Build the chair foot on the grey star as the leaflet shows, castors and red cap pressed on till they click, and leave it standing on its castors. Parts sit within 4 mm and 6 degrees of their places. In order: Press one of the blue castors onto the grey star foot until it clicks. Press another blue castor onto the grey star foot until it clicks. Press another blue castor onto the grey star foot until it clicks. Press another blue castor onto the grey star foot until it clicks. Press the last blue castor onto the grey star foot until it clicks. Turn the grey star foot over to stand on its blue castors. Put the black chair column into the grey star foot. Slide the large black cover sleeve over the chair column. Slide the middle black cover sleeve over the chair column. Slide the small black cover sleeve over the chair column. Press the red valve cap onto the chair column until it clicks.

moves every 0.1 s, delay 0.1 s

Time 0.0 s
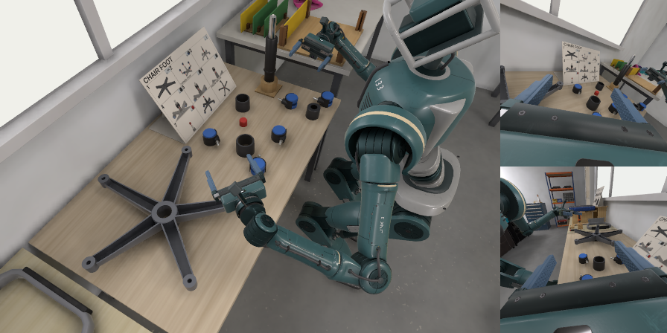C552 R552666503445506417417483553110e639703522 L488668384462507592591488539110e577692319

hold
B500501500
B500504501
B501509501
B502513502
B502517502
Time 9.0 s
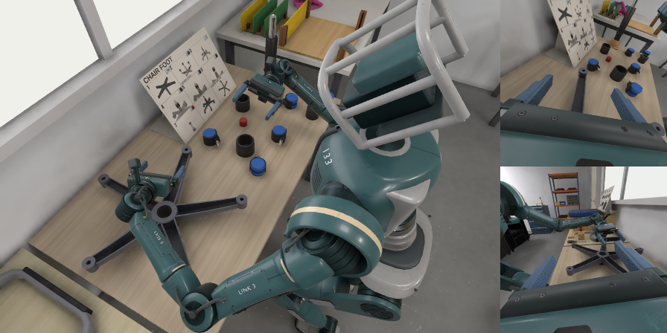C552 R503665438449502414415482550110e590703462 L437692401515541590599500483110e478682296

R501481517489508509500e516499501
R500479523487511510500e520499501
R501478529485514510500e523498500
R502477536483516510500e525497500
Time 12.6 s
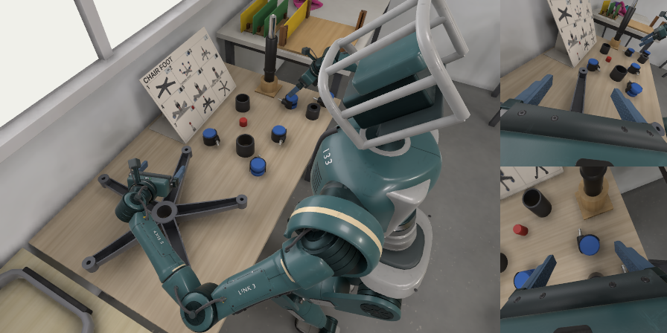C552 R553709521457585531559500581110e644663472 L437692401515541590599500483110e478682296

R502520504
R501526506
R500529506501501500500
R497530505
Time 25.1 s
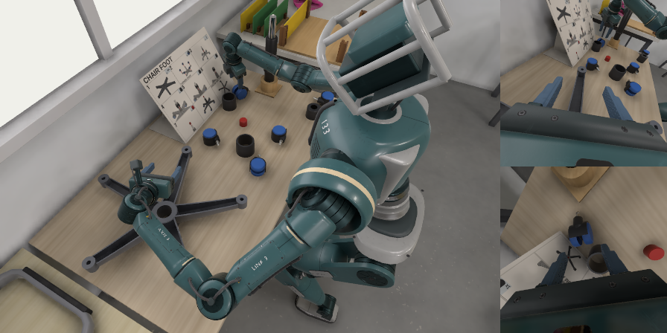C552 R488714534506597522554515417063e552675492 L439692400515541590599500483076e487680301

R503501506500499498500
hold
hold
hold
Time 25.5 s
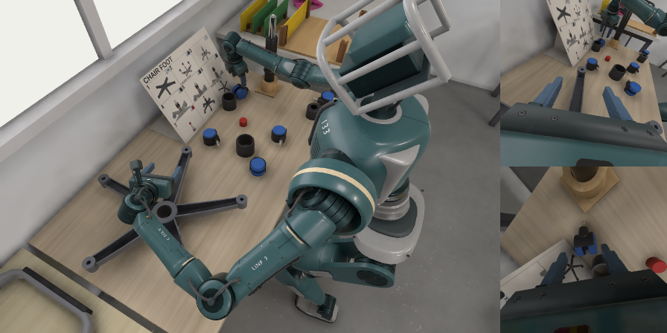C552 R490715538510597522557512419063e551673493 L439692400515541590599500483076e487680301

hold
R500504499
R500509499
R499517500
R498522500
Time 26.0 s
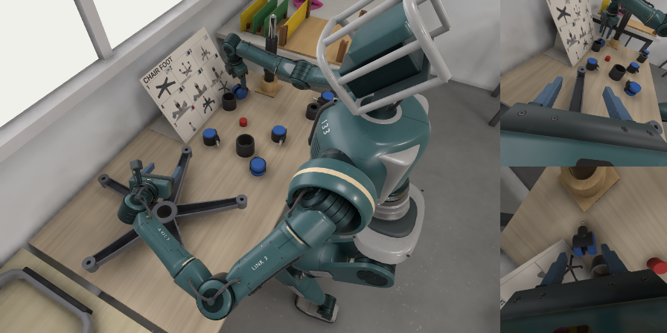C552 R490718538510597522557512419063e551674493 L439692400515541590599500483076e487680301

R498526500
R499525501
R501523503
R501520504
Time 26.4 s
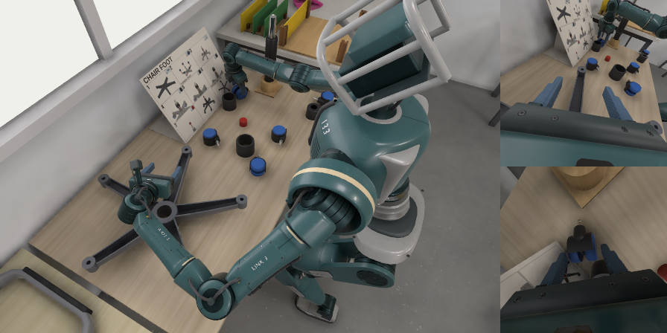C552 R490728538510597522557512419063e550675491 L439692400515541590599500483076e487680301

R501516504
R501512503
R501507501
R500503500
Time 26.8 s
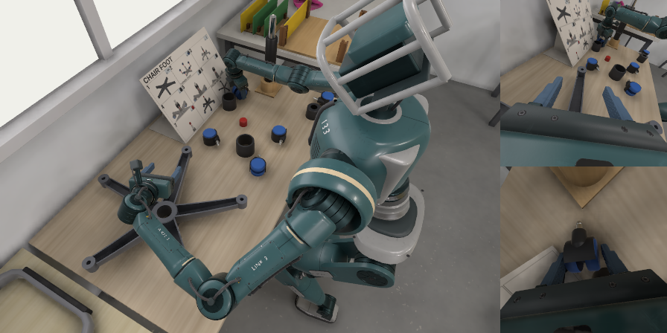C552 R490735539510597522557512419063e549675490 L439692400515541590599500483076e487680301

hold
hold
R500499500500500500460
R500500500500500500460
R500500500500500500460
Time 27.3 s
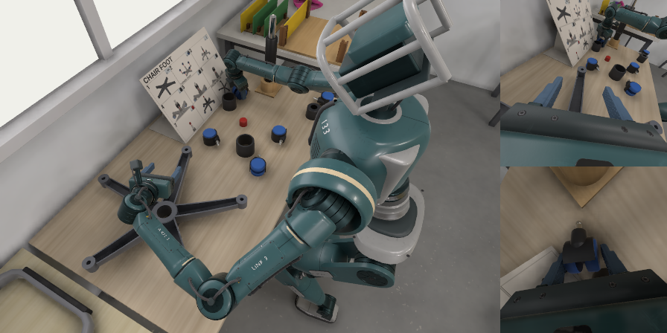C552 R490735539510597522557512419057e549676489 L439692400515541590599500483076e487680301

R500500500500500500490
R500500500500500500490
R500495500500500500490
R500488500500500500490
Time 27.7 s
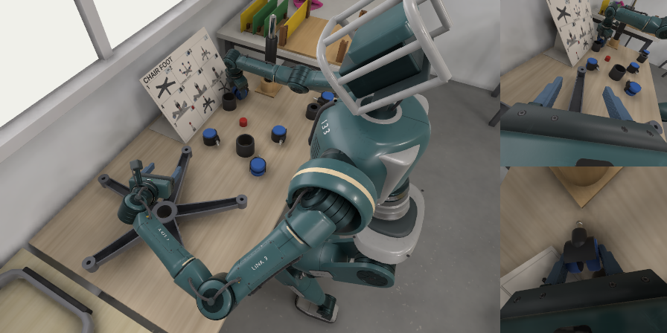C552 R490734539510597521557512419053e549675490 L439692400515540590599500483076e487680301

R500476500500500500460
R500466500500500500490
R500463500500500500490
R501470500500500500490
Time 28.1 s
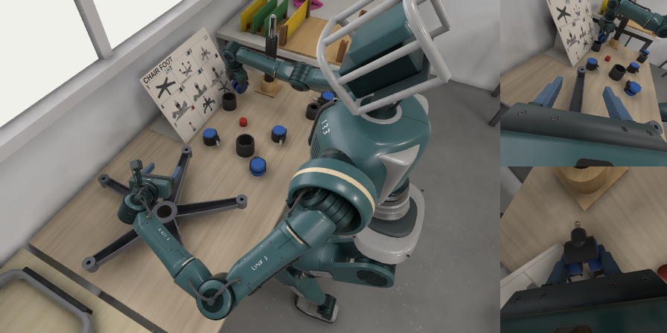C552 R490724539510597522557512419051e551674491 L439692400515540590599500483076e487680301

R500483500
R500494500
R500499500
hold
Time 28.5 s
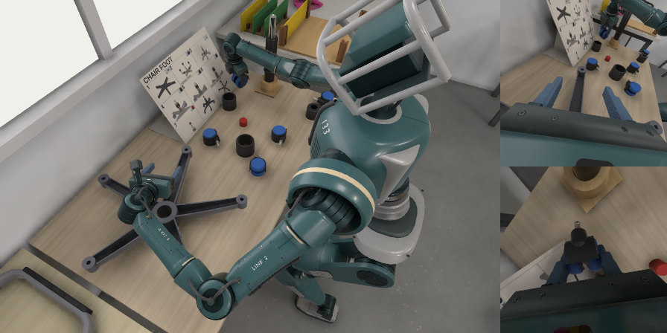C552 R490717539510597521557512419051e551672493 L439692400515540590599500483076e487680301

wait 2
Re503496505
Re505492509
R500500500e506490510
Re505491509
